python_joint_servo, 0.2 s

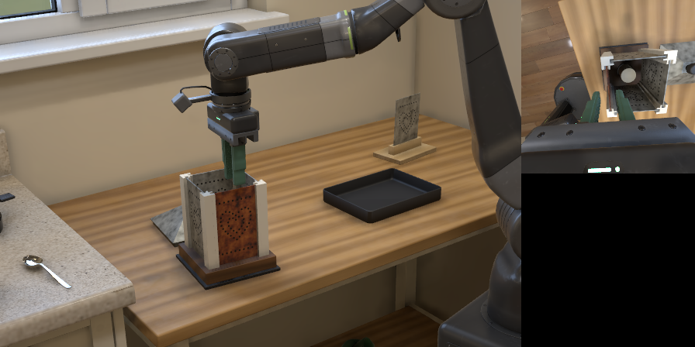R joints -42 29 71 0 81 -28, 482 294 1017, 0 0 -100, 94 -34 0, 26. Torso joints 367. Base. Camera -495 1210 1533, 66 -66 -36, -72 -70 -4
arm.servo_j([-0.735, 0.499, 1.232, 0.000, 1.410, -0.487])
arm.gripper.move(0.026)
torso.move(0.367)
base.move(0.000, 0.000, 0.000)

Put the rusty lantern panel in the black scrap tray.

arm.servo_j([-0.735, 0.512, 1.258, 0.000, 1.372, -0.487])
